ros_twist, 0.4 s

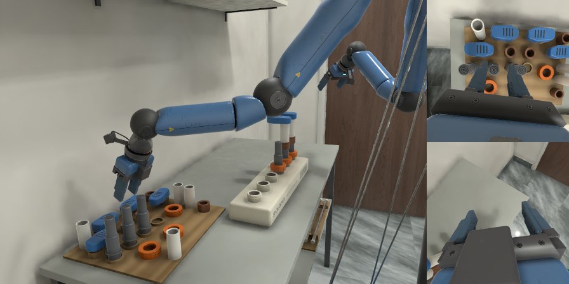R 489 -397 348, 65 -29 -71, -40 -91 0, 94. L 493 680 174, 44 11 -89, 25 -97 0, 41. Base. Camera -314 1080 542, 71 -65 -27, -68 -73 -5

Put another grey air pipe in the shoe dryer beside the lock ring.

right_twist: {linear: {x: 0.000, y: 0.000, z: 0.000}, angular: {x: 0.00, y: 0.00, z: 0.00}}
right_gripper: {position: 0.094}
left_twist: {linear: {x: 0.001, y: 0.011, z: -0.006}, angular: {x: 0.01, y: 0.00, z: 0.04}}
left_gripper: {position: 0.041}
cmd_vel: {linear: {x: 0.000, y: 0.000}, angular: {z: 0.000}}
